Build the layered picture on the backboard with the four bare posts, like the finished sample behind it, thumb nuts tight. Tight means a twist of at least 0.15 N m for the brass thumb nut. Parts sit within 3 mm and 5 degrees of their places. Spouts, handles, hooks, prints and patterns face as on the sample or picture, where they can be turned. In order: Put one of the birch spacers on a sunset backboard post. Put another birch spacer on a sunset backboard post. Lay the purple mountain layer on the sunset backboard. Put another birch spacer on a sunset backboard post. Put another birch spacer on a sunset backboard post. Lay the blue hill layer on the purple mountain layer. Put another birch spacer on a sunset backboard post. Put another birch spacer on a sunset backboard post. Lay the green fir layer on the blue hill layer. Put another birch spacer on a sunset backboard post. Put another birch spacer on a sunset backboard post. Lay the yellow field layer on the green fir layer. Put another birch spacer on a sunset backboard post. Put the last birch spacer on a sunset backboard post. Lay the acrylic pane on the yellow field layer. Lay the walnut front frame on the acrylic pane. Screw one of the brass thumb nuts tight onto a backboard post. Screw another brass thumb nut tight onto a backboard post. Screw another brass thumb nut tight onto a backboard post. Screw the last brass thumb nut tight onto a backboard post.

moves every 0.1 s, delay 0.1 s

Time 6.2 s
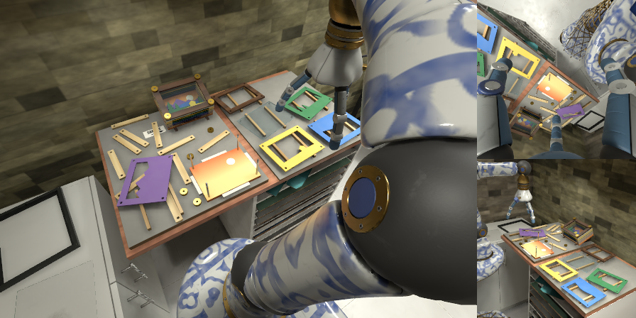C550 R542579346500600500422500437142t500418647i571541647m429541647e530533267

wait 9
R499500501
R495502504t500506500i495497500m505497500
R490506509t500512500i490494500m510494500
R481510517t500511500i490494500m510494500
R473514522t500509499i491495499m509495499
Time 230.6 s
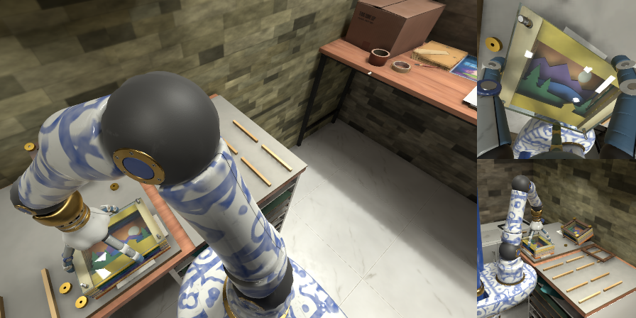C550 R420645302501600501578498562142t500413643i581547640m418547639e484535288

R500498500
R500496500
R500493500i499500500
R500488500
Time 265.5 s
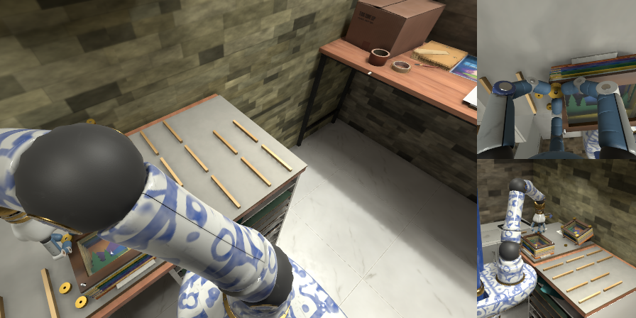C550 R397641304501600500600499497019t500482632i515508632m485509632e467543280

hold
Rt500502499m503498499
Rt500501499i499500499m501499499
R500499500500497500500t500500501i500500499m499500500
R500499500500487500500t500499500i501501500m499501500
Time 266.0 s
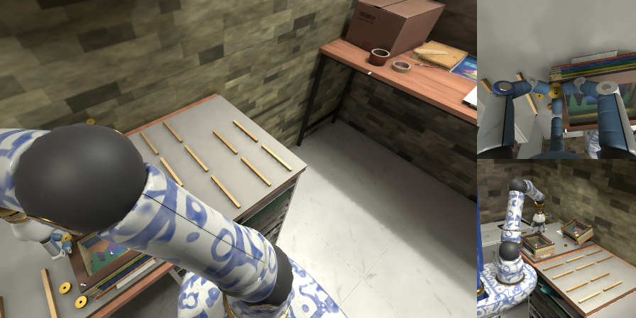C550 R397641304501600500600499498021t500481632i515509632m484510632e467543281

R500499500500474500500t500498500i502501500m498501500
R500499500500460500500t500497500i502501500m498501500
R500500500500450500500t500496500i504502500m497502500
R500500500500447500500m497501500
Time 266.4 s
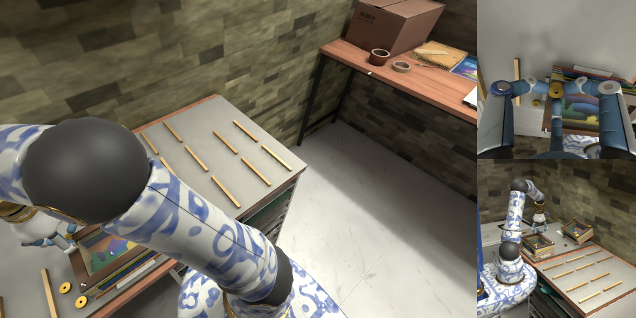C550 R397641304501600500585499553026t500478632i518510632m482511632e467542283

R500499500500446500500
R500499500500446500500i502501500
R500500500500445500500
R500500500499446500500
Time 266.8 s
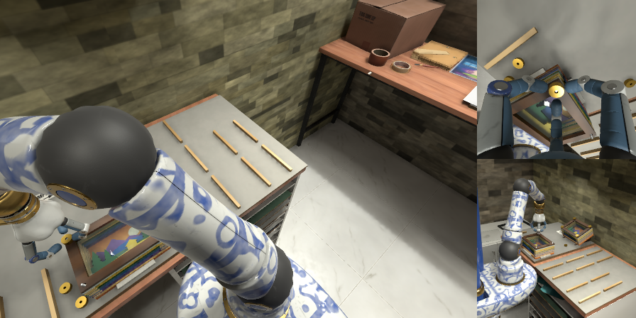C550 R397640304501600501518499598031t500476632i520512632m480511632e468542287

R500500500499447500500
R500500500500446500500
R500500500500445500500
R500500500500446500500
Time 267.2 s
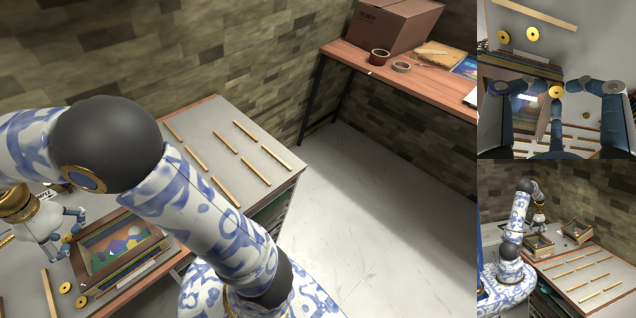C550 R397641304501600500439500579031t500476632i521512632m480511632e469542291

R500500500500446500500
R500499500500446500500
R500499500500446500500e502502514
R500500500500446500500
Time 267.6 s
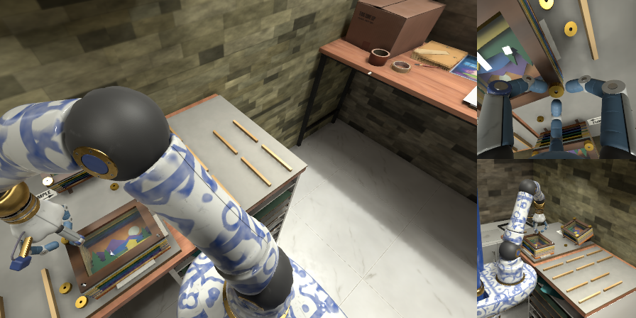C550 R397640303500600501400500508031t500476632i521512632m480511632e470543296

R500500500500446499500
R500500500500447499500
R500500500500446500500
R500500500499446500500
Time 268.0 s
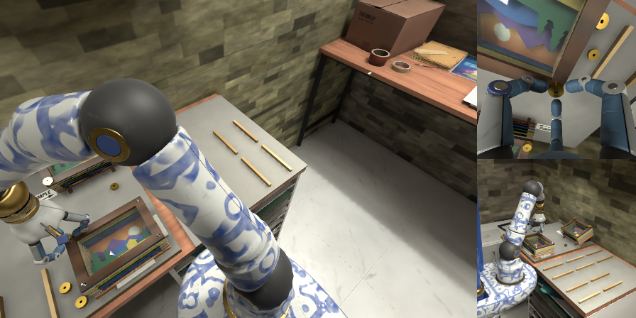C550 R397640303500600501427501432031t500476632i521512632m480511632e471544301

R500500500500445500500
R500500500500446500500
R501500499500446500500
R500500500500446500500
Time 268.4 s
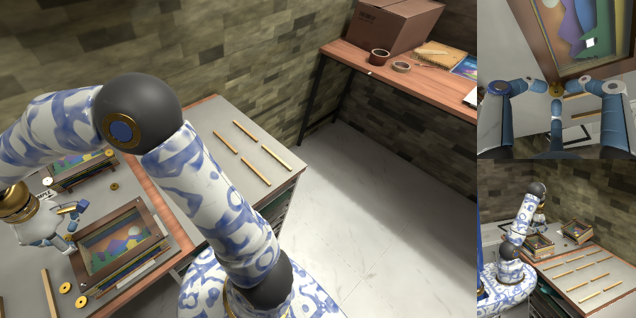C550 R397641303500600500501500400031t500476632i521512632m480511632e471546306

R500500500500446500500
R500500500500446500500
R500500500500445500500
R500500500500446500500
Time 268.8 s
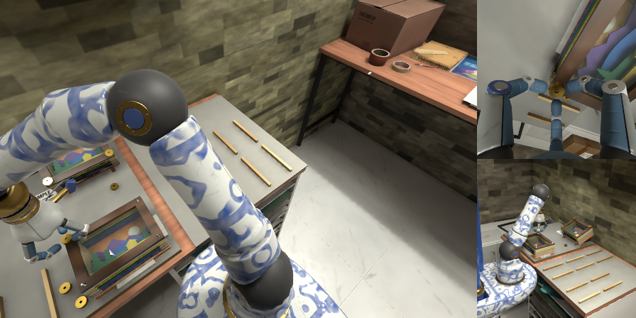C550 R397641303500600500575500434031t500476632i521512632m480511632e472548313

R500500500500448500500t500503500i498499500m502499500
R501500500500456500500t500505500i496498500m504498500
R500500500500467500500
R500501500500481500500t500504500i496498500m504498500
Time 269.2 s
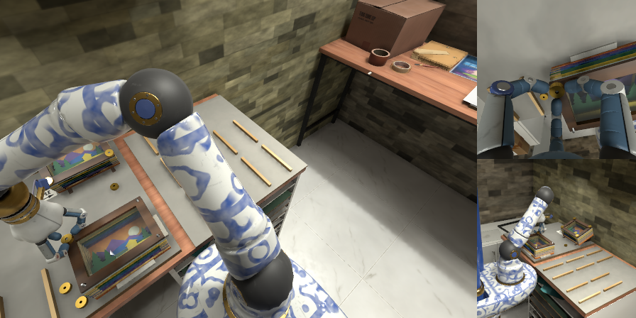C550 R397641303500600500600500495024t500480632i518510632m483510632e472551318

R500501501500496500500t500503501i496498500m504498500
R500500500500512500500t500503501i501500500m500500501
R500500500500526500500t500499500i499499499m501499499
R500501500500540500500t500500498i496498497m504498497
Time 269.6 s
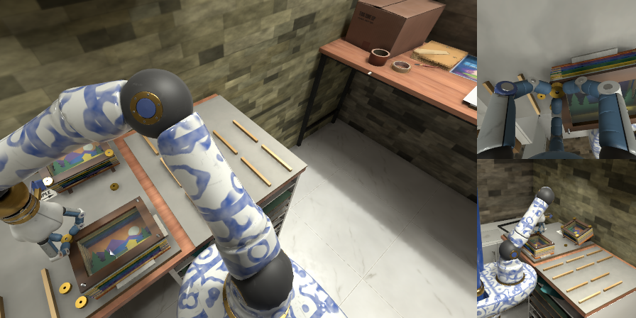C550 R397641303500600501598500481021t500482633i517510633m484510633e472551317

R501501500500550500500t500502497i493496496m507496495
R500500500500554500500t500504497i492496496m507496496
R500500500500554500500i493497497m506496497
R500500500500554500500
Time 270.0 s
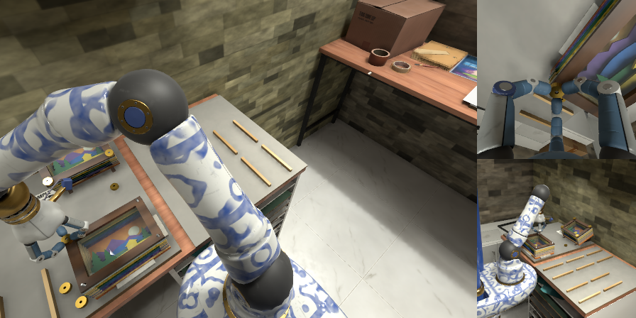C550 R397641303500600500555500416019t500482631i516508632m485509632e472547310

R500500500500554500500
R500500500500555500500
R500500500500555500500
R500500500500554500500
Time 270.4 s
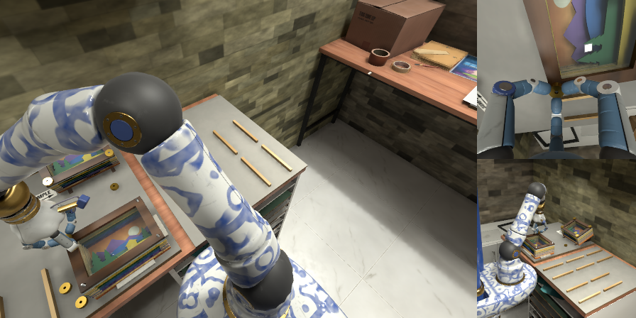C550 R397641303500600500474500403019t500482631i516508632m485509632e471545304

R500500500500553500500
R500500500500553500500
R500500499500555500500
R500500499500555500500
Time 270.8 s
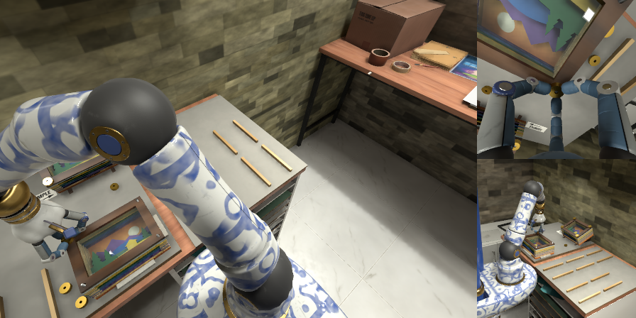C550 R397641303500600500411500454019t500482631i516508632m485508632e470544299

R500500500500554500500
R500500500500554500500
R500500499500554500500
R500500499500555500500
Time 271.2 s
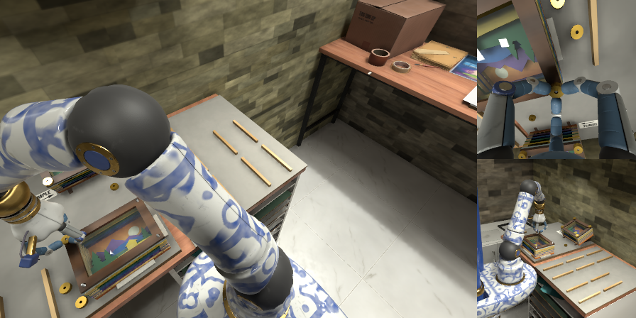C550 R397641303500600500406500535019t500482631i515508632m485508632e470543294

R500500500500554500500
R500500500500554500500
R500500500500554500500
R500500500500554500500i494499497m505495496
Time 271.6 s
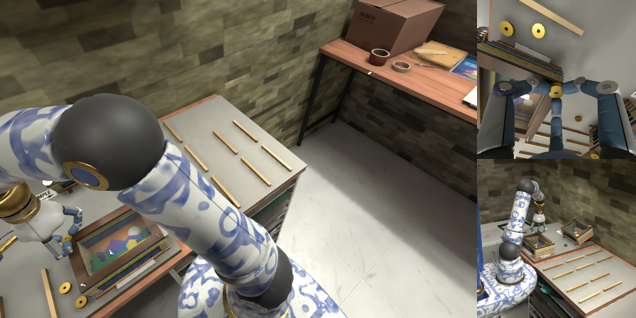C550 R397641304500600500463500593019t500482631i515508632m485508632e469542290

R500500499500554500500
R500500499500553500500
R500500500500554500500
R500500500500555500500i494498497m506495496
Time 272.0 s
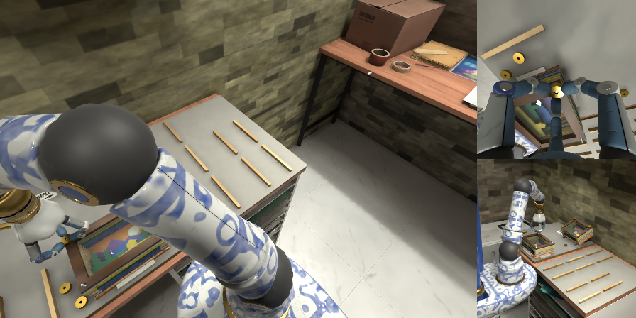C550 R397641303500600500544500590019t500482631i515509632m484508632e468542286

R500500500500554499500
R500500500500553499500
R500500500501553500500
R500500500501544500500
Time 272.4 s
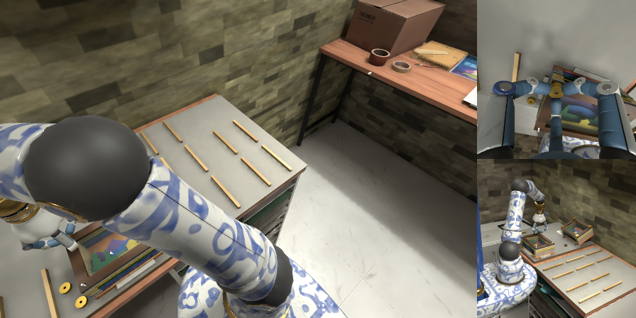C550 R397641304501600500596499529019t500482631i515509632m484508632e467543282

R500500500500533500500
R500500500500518500500
hold
hold
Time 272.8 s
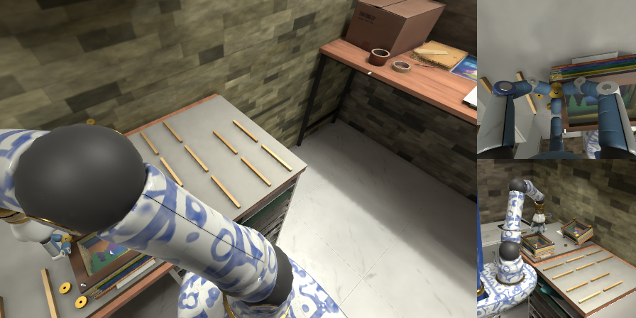C550 R397641304501600500600499498019t500482631i515509632m484508632e466543280

Rt500503499i496498498m505497497
R500499500500498500500t500501500i499499499m502499499
R500499500500487500500t500499500i501500500m499500500
R500499500500474500500t500498500i501501500m499501500
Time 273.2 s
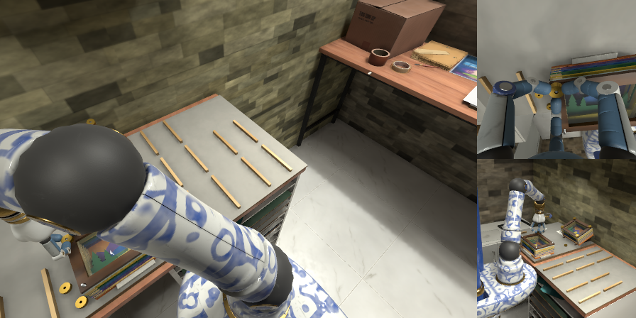C550 R397641304501600500600499507020t500482632i515509632m484508632e467543281

R500499500500461500500t500497500i502501500m498501500
R500499500500451500500t500497500i502501500m498502500
R500500500500447500500t500497500i504502500m496502500
R500500500500446500500t500497500m497502500
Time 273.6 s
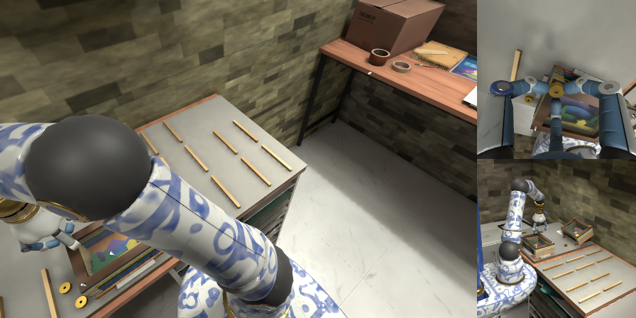C550 R397641303501600500572499570026t500479632i518510632m482510632e468542284

R500500500500446500500m498502500
R500500500499446500500t500499501
R500500500499446500500
R500500501500446500500
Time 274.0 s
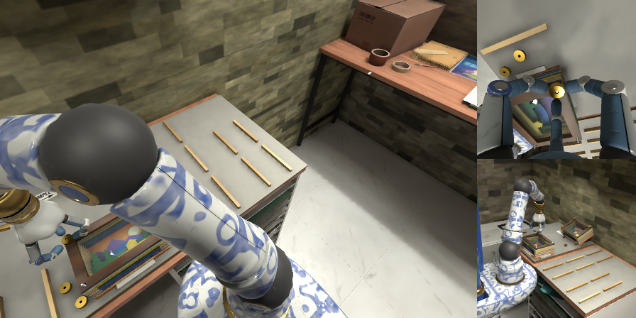C550 R397641303501600500496500600031t500476632i520512632m480512633e468542288

R500499501500446500500
R500499500500445500500
R500500500500446500500
R500500500500446500500
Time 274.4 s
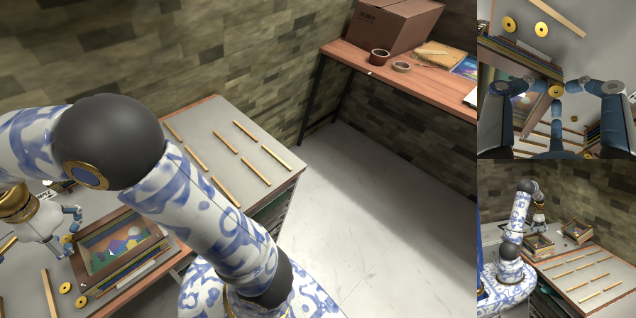C550 R397641303501600501423500564031t500477633i520512632m480512633e469543292

R500500500500446500500
R500500500500446500500
R500500500500447499500
R500500500500446499500
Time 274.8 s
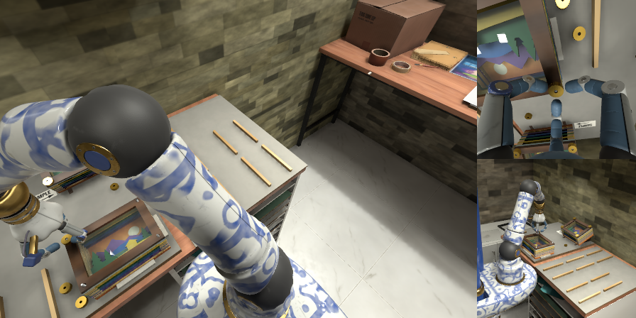C550 R397641303501600501401501487031t500477633i520512632m480512633e470543296

R500500500499445500500
R501500500499446500500e503503515
R501500500500447500500
R500500500500447500500
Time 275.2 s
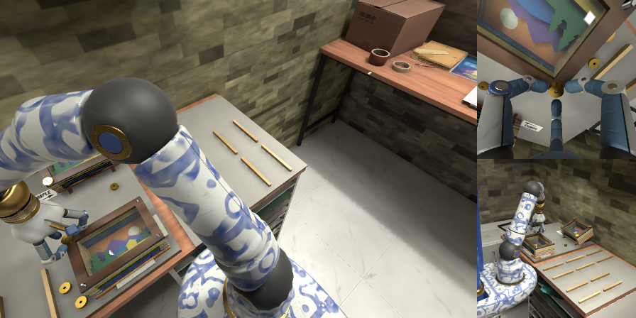C550 R397641303500600500443500418031t500477633i520512632m480512633e471544302

R500500500500446500500
R500500500500446500500
R500500500500446500500
R500500500500446500500
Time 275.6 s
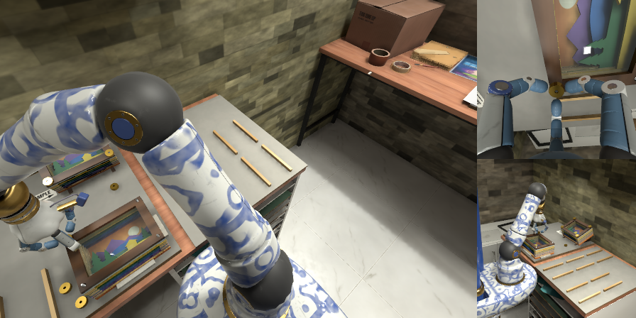C550 R397641303501600500522500403031t500477633i520512632m480512633e471546308

R500500500500445500500
R500500500500446500500
R500500500500447500500
R501500500500447500500
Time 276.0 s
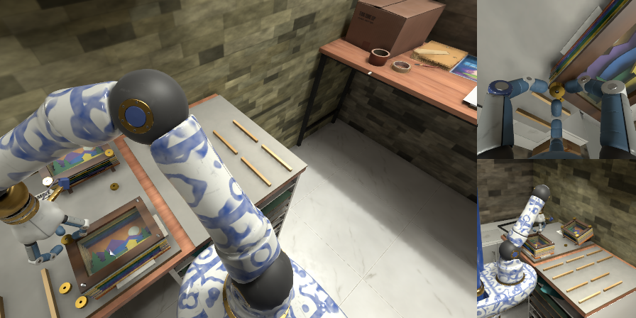C550 R397641303500600501587500451031t500477633i520512632m480512633e472549314

R501500500499456500500
R500501500499468500500t500503500i498499500m502499500
R500501501500483500500t500506500i496498500m504498500
R500501500
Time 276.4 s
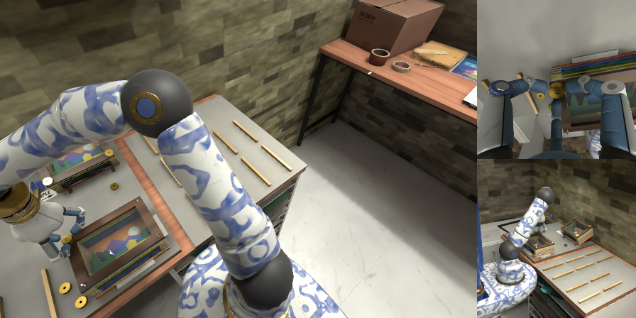C550 R397641303500600500600500500027t500479633i519511632m481511633e472552318

Rt500504500i496498500m504498500
R500500500500502500500t500501500i496498500m504497500
R500500500500511500500t500498500i501500500m504497500
R500500500500523500500t500503497i495497496m506497496
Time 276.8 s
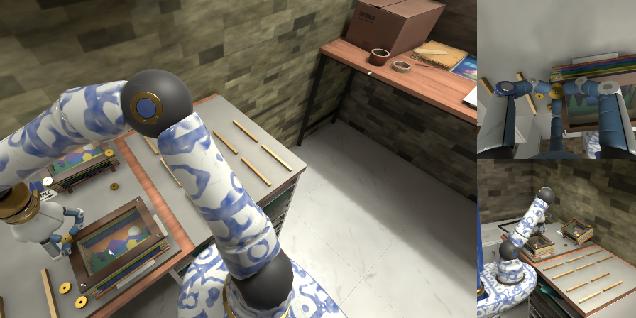C550 R397641303501600500600499493021t500482633i516509633m484509633e472551318

R500500500500537500500t500508494i489494492m511494491
R500500500500548500500t500512493i484491489m515491488
R500500500500552500500i484491489m515491488
R500500500500553500500
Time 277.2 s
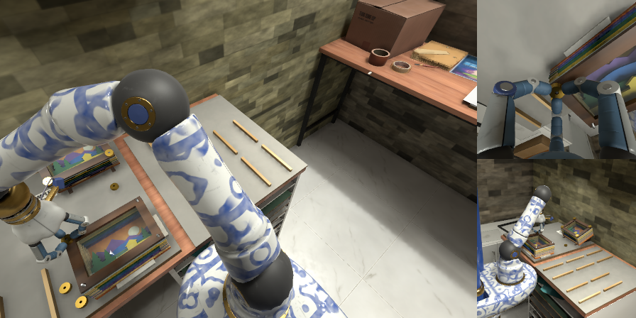C550 R397641303500600500574500432018t500483631i516509631m486509632e472548312

R500500500500552500500i484492489m514491489
R500500500500552500500
R500500500500553500500
R500500500500552500500
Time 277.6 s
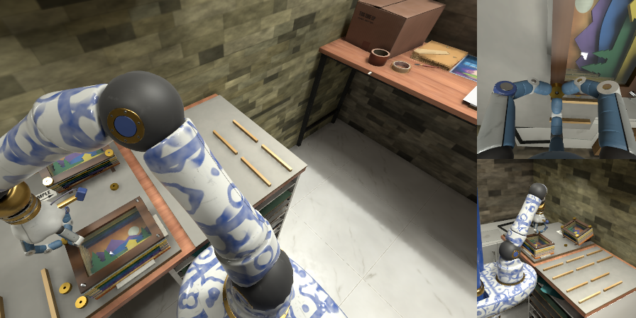C550 R397641303500600500502500400018t500483631i516509631m486509632e471545306

R500500500500552500500
R500500500500552500500
R500500500500553500500
R500500500500551500500
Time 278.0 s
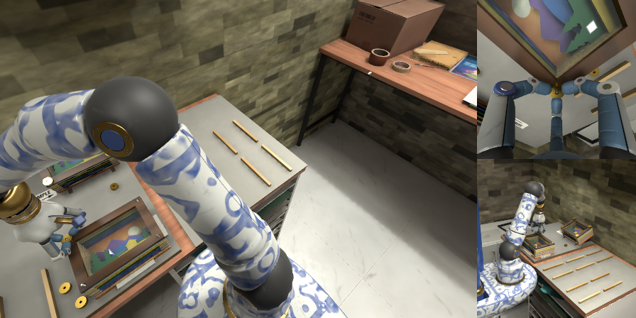C550 R397641303500600500430500429018t500483631i516509631m486509632e470544300

R500500500500542500500
R500500500500529500500
R500500500500515500500
R500500500500505500500t500509495i486493491m512492491
